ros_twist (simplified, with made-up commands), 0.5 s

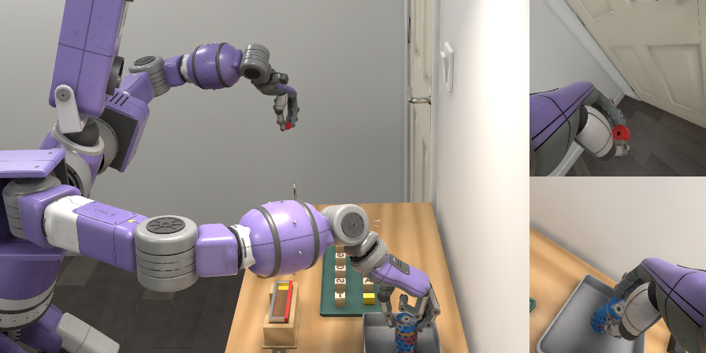R 718 -225 64, 0 0 -100, 100 -5 0, 31, tips 15 23 125, 24 68 126, 6 69 126, -10 42 56. L 475 539 171, 0 0 -100, -47 -88 0, 19, tips 15 -29 124, 24 -63 125, 6 -63 126, -10 -43 56. Base. Camera 614 -1276 796, -11 91 -39, 99 8 -8

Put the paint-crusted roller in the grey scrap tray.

right_twist: {linear: {x: 0.000, y: 0.000, z: 0.000}, angular: {x: 0.00, y: 0.00, z: 0.00}}
right_gripper: {position: 0.041}
right_thumb: {thumb_x: -0.001, thumb_y: -0.031, thumb_z: 0.003}
right_index: {index_x: 0.001, index_y: 0.023, index_z: 0.002}
right_middle: {middle_x: 0.000, middle_y: 0.024, middle_z: 0.002}
right_ring: {ring_x: 0.000, ring_y: 0.000, ring_z: 0.004}
left_twist: {linear: {x: 0.000, y: 0.000, z: 0.000}, angular: {x: 0.00, y: 0.00, z: 0.00}}
left_gripper: {position: 0.005}
left_thumb: {thumb_x: 0.000, thumb_y: 0.000, thumb_z: 0.000}
left_index: {index_x: 0.000, index_y: 0.000, index_z: 0.000}
left_middle: {middle_x: 0.000, middle_y: 0.000, middle_z: 0.000}
left_ring: {ring_x: 0.000, ring_y: 0.000, ring_z: 0.000}
cmd_vel: {linear: {x: 0.000, y: 0.000}, angular: {z: 0.000}}
